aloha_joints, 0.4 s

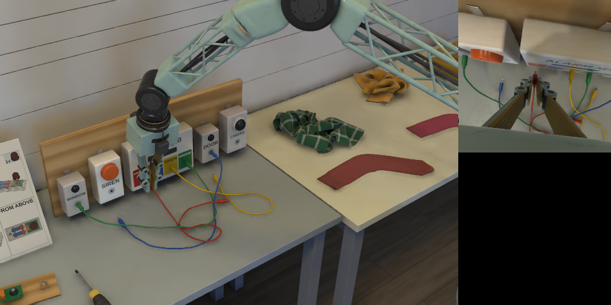R joints 53 60 73 -12 38 47, 613 -834 81, 0 -21 -98, -100 0 0, 10. Torso joints 203. Camera 1257 413 1127, -50 -66 -56, -80 59 1
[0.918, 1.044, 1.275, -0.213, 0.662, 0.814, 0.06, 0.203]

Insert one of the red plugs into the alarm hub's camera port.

[0.921, 1.052, 1.256, -0.216, 0.674, 0.833, 0.00, 0.203]
